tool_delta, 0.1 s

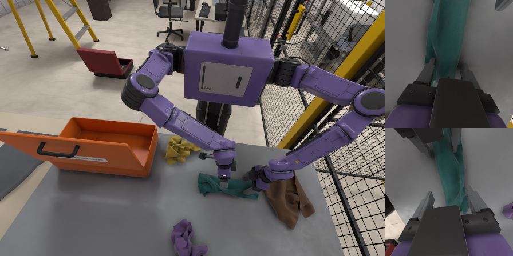R 174 725 314, 19 98 -3, -15 0 -99, 80. L 285 789 301, -34 94 5, 15 0 99, 64. Base. Camera 1657, 4 78 62, 100 -4 0

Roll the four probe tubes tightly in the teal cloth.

R500500500 L500501500500500500500 B500500500
